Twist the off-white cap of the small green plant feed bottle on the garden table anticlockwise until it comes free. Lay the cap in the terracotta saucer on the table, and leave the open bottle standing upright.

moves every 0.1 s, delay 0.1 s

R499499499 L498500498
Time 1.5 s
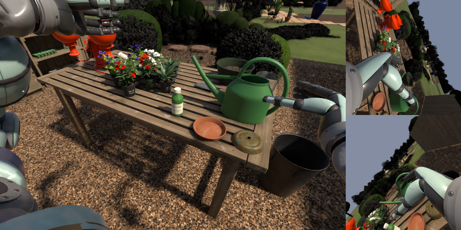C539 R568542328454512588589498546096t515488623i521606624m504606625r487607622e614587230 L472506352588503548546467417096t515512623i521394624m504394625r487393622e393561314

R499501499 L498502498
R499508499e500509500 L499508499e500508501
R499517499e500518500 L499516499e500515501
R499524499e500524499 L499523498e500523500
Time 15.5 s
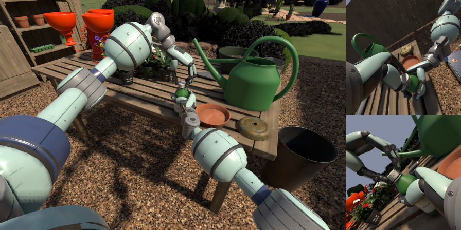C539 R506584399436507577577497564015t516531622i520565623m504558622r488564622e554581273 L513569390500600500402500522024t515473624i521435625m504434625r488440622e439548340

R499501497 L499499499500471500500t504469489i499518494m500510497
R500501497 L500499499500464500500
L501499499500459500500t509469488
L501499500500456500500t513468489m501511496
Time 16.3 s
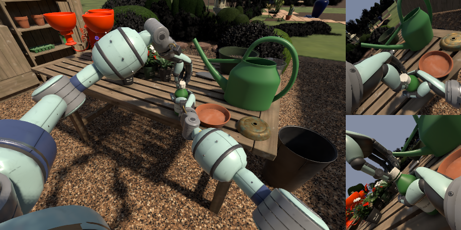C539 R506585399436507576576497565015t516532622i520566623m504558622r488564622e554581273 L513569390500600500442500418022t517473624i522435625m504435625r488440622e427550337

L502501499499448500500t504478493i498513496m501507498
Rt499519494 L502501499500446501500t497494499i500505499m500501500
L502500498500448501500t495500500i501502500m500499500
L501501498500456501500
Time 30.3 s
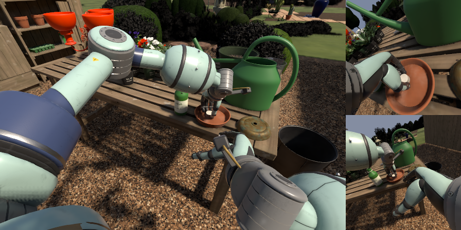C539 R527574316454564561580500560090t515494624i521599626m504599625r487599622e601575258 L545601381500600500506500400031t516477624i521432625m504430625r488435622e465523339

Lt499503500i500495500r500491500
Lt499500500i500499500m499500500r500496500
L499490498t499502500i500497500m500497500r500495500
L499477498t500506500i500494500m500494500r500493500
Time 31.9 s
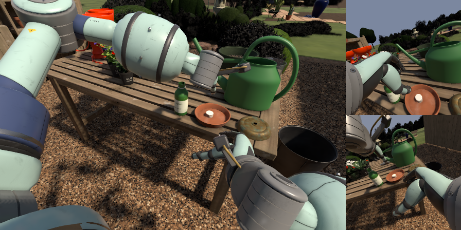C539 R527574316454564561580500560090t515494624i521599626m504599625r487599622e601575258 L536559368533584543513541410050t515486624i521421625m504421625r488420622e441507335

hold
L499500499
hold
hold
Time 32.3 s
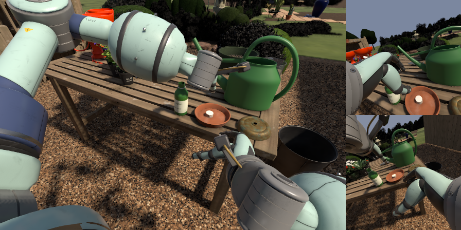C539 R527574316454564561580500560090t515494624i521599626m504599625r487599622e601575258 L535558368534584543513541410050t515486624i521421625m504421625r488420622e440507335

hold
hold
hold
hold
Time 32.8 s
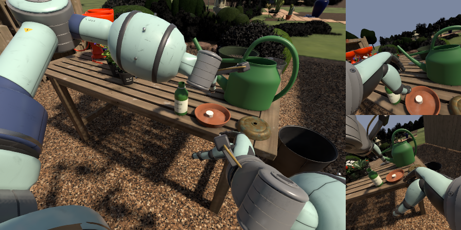C539 R527574316454564561580500560090t515494624i521599626m504599625r487599622e601575258 L535558368533584543513541410050t515486624i521421625m504421625r488420622e440507335

done
